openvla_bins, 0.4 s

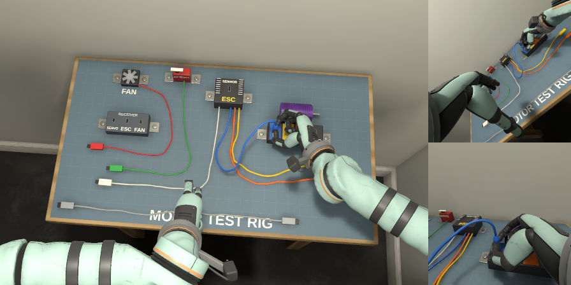R 130 -32 998, -68 -3 73, 28 -93 22, 3, tips 16 27 91, 16 47 92, 5 38 53. L -36 133 821, 1 31 95, -3 95 -31, 81, tips 13 10 103, 18 -89 104, 3 -90 105. Base. Camera 979, -1 -31 -95

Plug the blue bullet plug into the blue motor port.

128 129 131 140 132 126 0 128 128 128 128 128 128 128 128 128 128 128 128 128 128 128 255 128 128 128 128 128 128 128 128 128 128 128 128
